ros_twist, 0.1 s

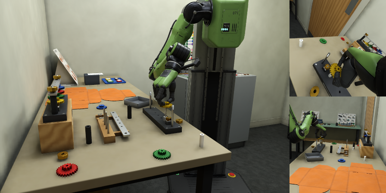R 417 -316 82, 1 0 -100, 74 -67 1, 11, tips 16 27 107, 18 61 108, 6 45 62, -10 43 55. Base. Camera 1191 -374 312, -97 -3 -24, -3 100 0

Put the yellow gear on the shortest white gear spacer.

twist: {linear: {x: -0.003, y: -0.013, z: -0.063}, angular: {x: -0.08, y: 0.03, z: 0.19}}
gripper: {position: 0.000}
thumb: {thumb_x: 0.000, thumb_y: 0.000, thumb_z: 0.000}
index: {index_x: 0.000, index_y: 0.000, index_z: 0.000}
middle: {middle_x: 0.000, middle_y: 0.000, middle_z: 0.000}
ring: {ring_x: 0.000, ring_y: 0.000, ring_z: 0.000}
cmd_vel: {linear: {x: 0.000, y: 0.000}, angular: {z: 0.00}}
